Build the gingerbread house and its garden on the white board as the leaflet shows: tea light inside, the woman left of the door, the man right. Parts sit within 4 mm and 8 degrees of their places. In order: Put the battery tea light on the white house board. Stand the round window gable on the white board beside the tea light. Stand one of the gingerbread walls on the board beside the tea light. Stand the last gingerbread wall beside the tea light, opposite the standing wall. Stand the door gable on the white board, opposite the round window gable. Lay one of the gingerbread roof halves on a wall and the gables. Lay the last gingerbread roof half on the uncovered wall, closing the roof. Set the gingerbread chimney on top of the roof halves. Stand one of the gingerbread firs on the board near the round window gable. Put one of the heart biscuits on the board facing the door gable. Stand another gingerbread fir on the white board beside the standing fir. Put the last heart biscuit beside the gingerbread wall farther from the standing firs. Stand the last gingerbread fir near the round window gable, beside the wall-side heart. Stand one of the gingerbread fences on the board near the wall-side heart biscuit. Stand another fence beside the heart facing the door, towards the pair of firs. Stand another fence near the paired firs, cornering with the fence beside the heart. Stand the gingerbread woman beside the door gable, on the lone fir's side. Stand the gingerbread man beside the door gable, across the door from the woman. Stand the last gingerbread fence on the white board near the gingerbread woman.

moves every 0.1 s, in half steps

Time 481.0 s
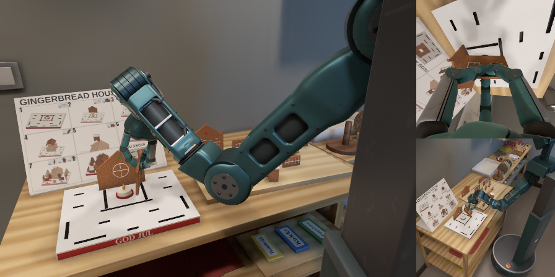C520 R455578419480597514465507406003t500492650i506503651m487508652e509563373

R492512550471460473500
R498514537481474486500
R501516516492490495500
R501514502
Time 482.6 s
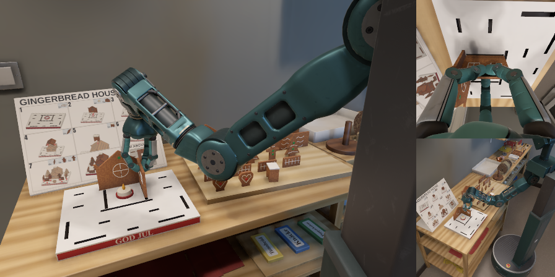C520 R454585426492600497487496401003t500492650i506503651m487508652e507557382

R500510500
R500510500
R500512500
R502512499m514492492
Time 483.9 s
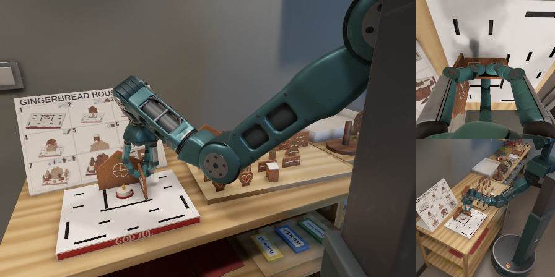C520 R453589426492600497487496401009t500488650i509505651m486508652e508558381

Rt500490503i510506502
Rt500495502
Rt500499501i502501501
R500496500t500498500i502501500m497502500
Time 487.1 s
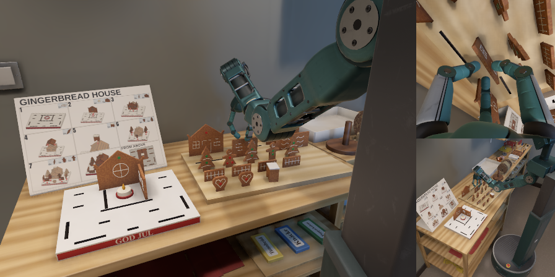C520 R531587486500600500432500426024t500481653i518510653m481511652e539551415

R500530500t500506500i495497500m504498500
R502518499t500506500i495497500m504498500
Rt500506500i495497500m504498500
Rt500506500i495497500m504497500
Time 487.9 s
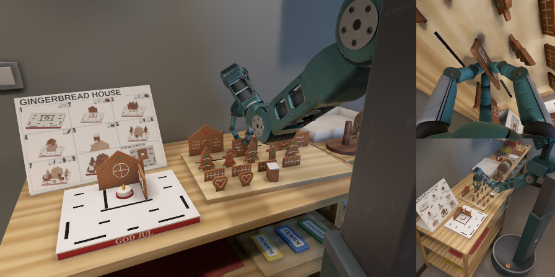C520 R531590486500600499432500426010t500487653i514508653m490506653e539552414

Rm505497500
Rm506497499
Rt500502499i496498498m504498497
Rt500506497i491495495m508495494
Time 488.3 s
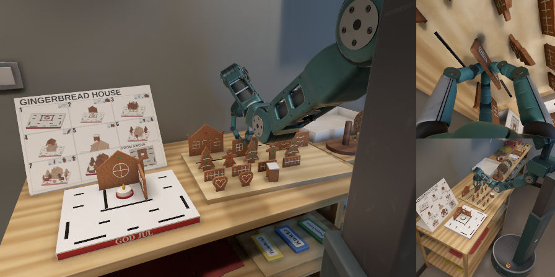C520 R531590486500600499432500426008t500489652i514508653m492505653e539552414

Rt500509495i486492492m513493491
R500496500t500509495i485491491m514492491
R500476500
R499448498t500507497m512493492
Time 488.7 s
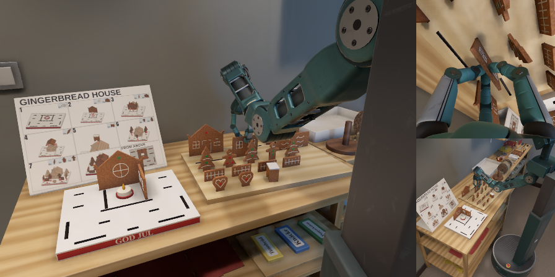C520 R531587486500600500432500426004t500492650i513507652m494504652e539552414

R494422494502498499500
R488406481502492499500
R474414448503482498500i485492492
R456436416505472497500
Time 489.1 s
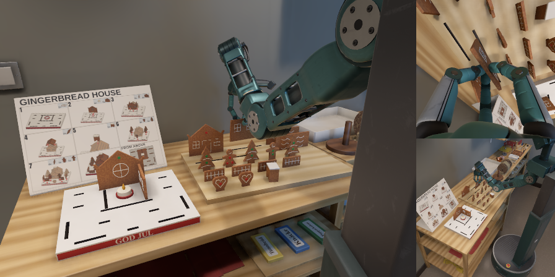C520 R527569479501600503439502421003t500492650i513507652m494504652e536550415

R434460404505462497500
R414474410502454499500
R400482421500450500500
R394484430497448499500
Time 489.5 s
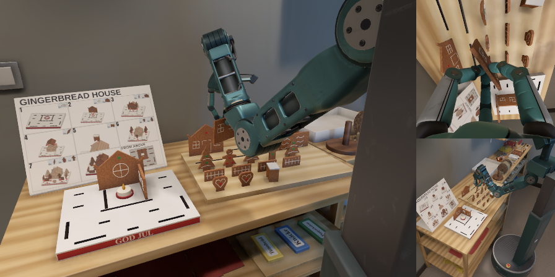C520 R509563460500600506469505405003t500492650i513507652m494504652e528556405

R392484434496446498500
R390482435497448499500
R392482434497448499500
R392482431497448499500
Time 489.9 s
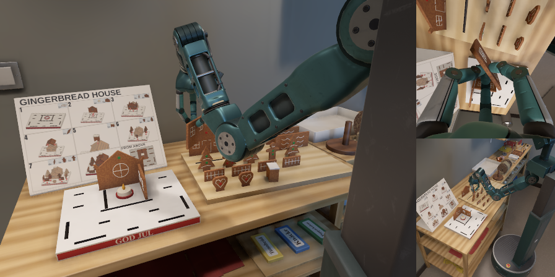C520 R486559446500600504508504400003t500492650i513507652m494504652e517555398

R394480430499448498500
R396480429499450498500
R396480429499450498500
R394480430499450498500
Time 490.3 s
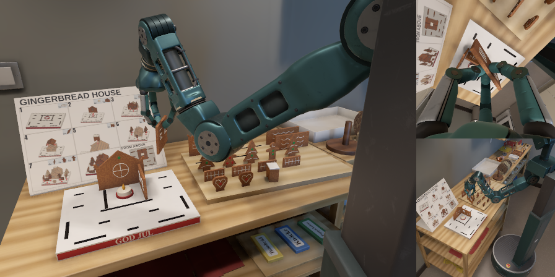C520 R464555430501600504545503411003t500492650i513507652m494504652e506551390

R392480434499452498500
R389484440498456497500
R385494457497462495500
R385512471497468495500
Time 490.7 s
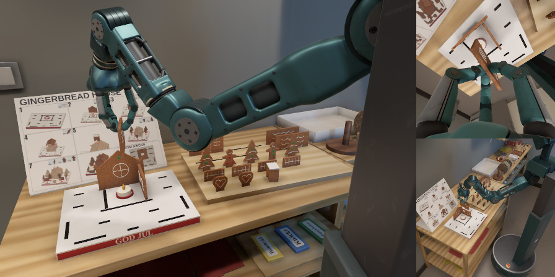C520 R439553418505600503570499429003t500492650i513507652m494504652e494542384

R404550483498476497500
R431590489499484498500
R463612495500490500500
R486612497
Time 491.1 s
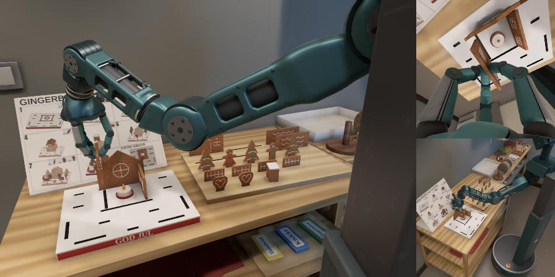C520 R427572415508600503578496437003t500492650i513507652m494504652e491539380

R499588498501498502500
R503558501
R504532502
R504516502
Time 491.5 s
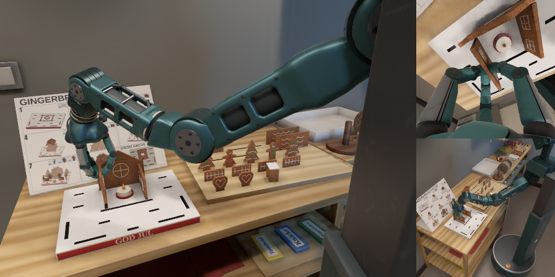C520 R427583415507600503578496438003t500492650i513507652m494504652e494545378

hold
R500500500
R500500500
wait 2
R499502503
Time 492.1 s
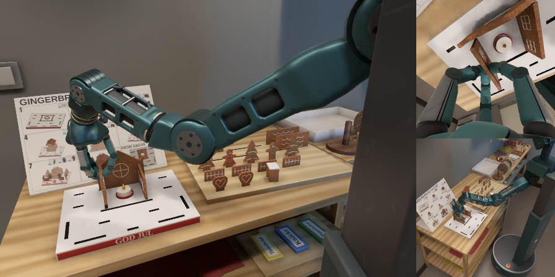C520 R427583415507600503578497438003t500492650i513507652m494504652e495546378

R499504503499500503500
R499506503
R499508503501502502500
R499508503501502502500
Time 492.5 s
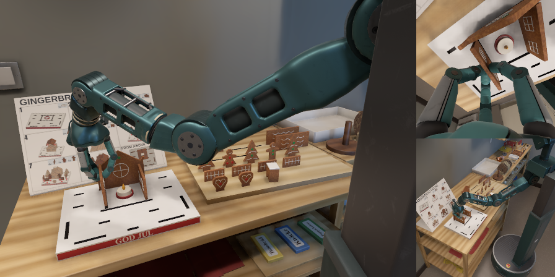C520 R427585416505600503578498437003t500492650i513507652m494504652e495546378

R500510500
R500510500
R500512500
R500512500
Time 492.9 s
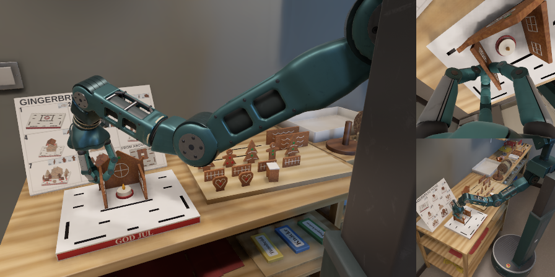C520 R426587416505600503578498437003t500492650i513507652m494504652e496547378

R502510499
R502510499
R500510500
hold
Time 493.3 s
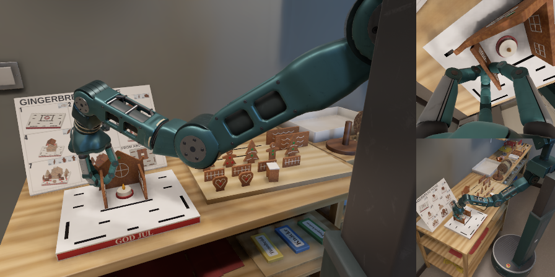C520 R426590416505600503578498437003t500492650i513507652m494504652e496548378

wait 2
Rt500505497i487492493m510494493
Rt500499499i493496496m503499497
R500498500t500492501i500500499m494504500
Rt500490502i503502500m491505501
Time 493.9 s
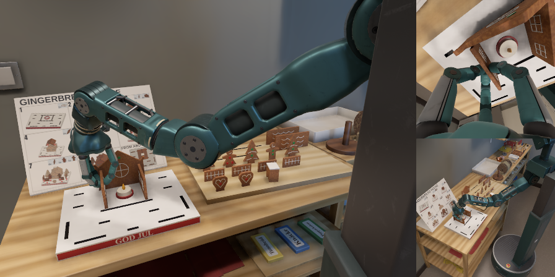C520 R426590416505600503578498437007t500490650i513508652m492505651e496548378

Rt500490502m490506501
Rt500495501m492504501
Rt500499501m497501501
R500498500t500498500i503501500m498501500
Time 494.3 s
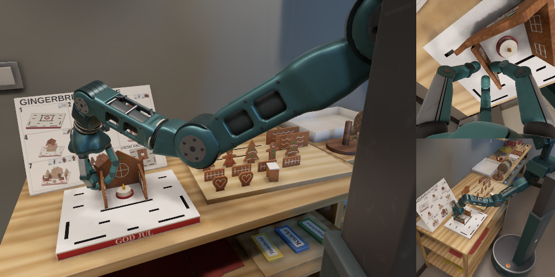C520 R426590416505600503578498437022t500481652i516509652m483510652e496548378

R502482499t500493500i507504500m494503500
R502462499498502501500t500492500i507504500
R503460498486522511500m495503500
R506470494472546523500
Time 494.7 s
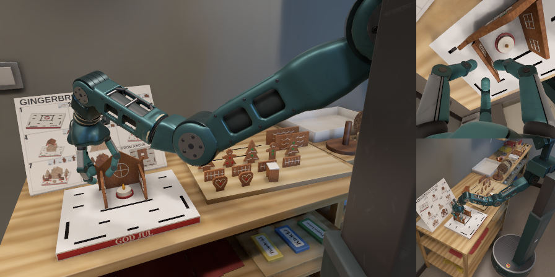C520 R427583415502600499574498432036t500473653i522513652m478513652e496547379

R507476493460564530500
R505476497455572533500
R502472503453576534500
R502468511452578536500
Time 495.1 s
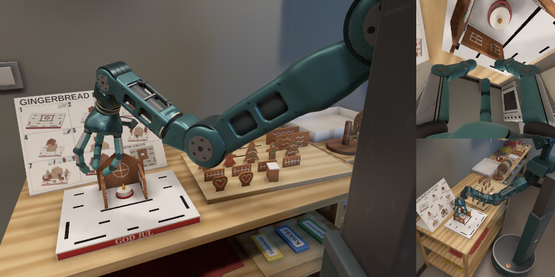C520 R427578414471592475533485407038t500473653i523513652m476514652e501551383

R501462521452578536500
R503460531453578534500
R508456542453580534500
R512456552453580534500
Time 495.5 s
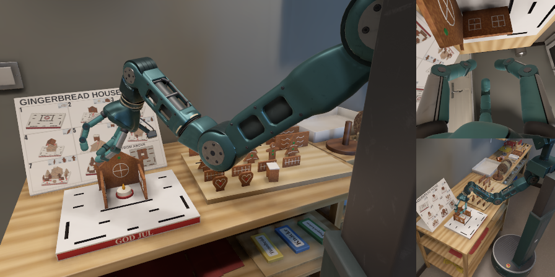C520 R426569420433570474485454413038t500473653i523513652m476514652e508555388

R515456561455580533500
R521458570455582533500
R528460577455582533500
R534466583454580532500
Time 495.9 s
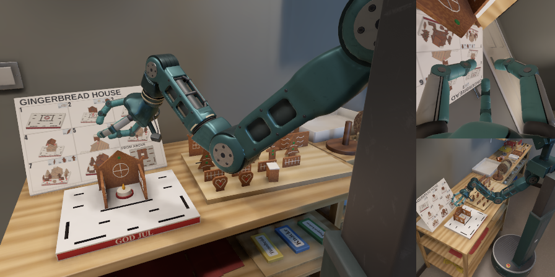C520 R430559436411546503459423452038t500473653i523513652m476514652e514558391

R541470587456580531500
R548474590456582531500
R555484593456582531500
R559490593456582528500
